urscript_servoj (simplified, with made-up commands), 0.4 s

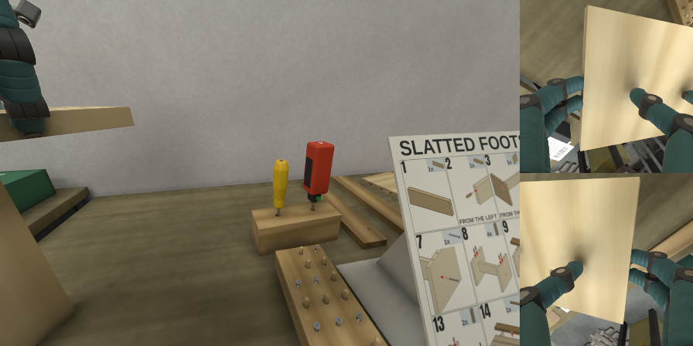R joints 121 17 -76 92 99 -74 -135, 339 191 1068, 15 21 -96, -52 -81 -26, 47, tips 0 -34 146, 12 31 146, -12 30 146. L joints 94 84 -75 92 -58 93 -92, 436 318 1067, -17 -28 -95, -50 -80 32, 48, tips 0 34 146, 12 -30 146, -12 -31 146. Torso joints 478. Base. Head 0 22. Camera 201 0 1069, 93 0 -38, 0 -100 0
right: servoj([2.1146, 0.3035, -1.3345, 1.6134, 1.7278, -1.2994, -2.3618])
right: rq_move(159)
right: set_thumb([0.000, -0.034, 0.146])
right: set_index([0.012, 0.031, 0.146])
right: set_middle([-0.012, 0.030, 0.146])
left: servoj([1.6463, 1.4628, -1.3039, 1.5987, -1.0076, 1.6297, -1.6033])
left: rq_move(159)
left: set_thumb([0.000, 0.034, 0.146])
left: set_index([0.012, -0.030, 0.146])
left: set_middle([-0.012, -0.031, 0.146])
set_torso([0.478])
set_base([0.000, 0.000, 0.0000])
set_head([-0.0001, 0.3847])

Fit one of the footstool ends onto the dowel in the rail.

right: servoj([2.0855, 0.2477, -1.3015, 1.5110, 1.7159, -1.2726, -2.5930])
right: rq_move(190)
right: set_index([0.012, 0.004, 0.138])
right: set_middle([-0.012, 0.006, 0.139])
left: servoj([1.6071, 1.5988, -1.2957, 1.6901, -0.9672, 1.5703, -1.4937])
left: rq_move(189)
left: set_index([0.012, -0.007, 0.140])
left: set_middle([-0.012, -0.002, 0.138])
set_base([0.000, 0.000, 0.0001])
